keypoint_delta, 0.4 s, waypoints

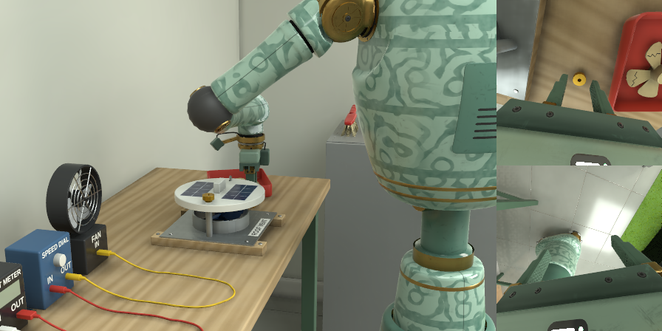R 602 554 1761, 0 100 0, 97 0 25, 110. L 3 510 1582, 1 100 0, 10 0 100, 42. Base. Camera 545, 0 27 96, 100 1 0

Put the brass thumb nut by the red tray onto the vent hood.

R500500500 L500520500500500500500500500 B500500500
